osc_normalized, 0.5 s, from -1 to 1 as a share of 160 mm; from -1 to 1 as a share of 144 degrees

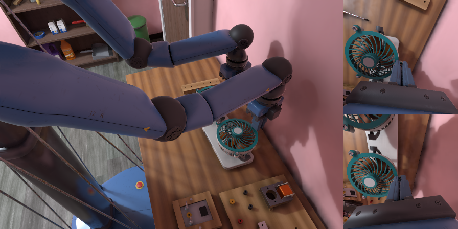R 599 -7 142, 0 0 -100, 91 42 0, 7. L 561 164 142, 0 0 -100, 96 27 0, 7. Base. Camera 319 -440 768, 1 64 -76, 99 -11 -8

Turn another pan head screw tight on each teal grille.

[-0.003, -0.005, -0.001, 0.002, 0.000, -0.272, 0.53, -0.001, 0.000, 0.005, 0.000, 0.000, -0.273, 0.52, 0.000, 0.000, 0.000]
